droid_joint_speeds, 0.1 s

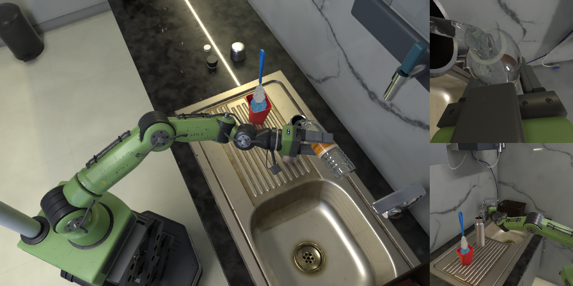R joints 29 67 -29 60 31 -15 -50, 448 -593 1082, 24 -97 0, 0 0 100, 59. Torso joints 188. Camera -63 -536 1905, 43 25 -87, 39 -92 -7

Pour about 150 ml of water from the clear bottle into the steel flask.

[-0.02, 0.02, -0.02, 0.04, 0.05, -0.06, 0.01, 0.39, 0.000]
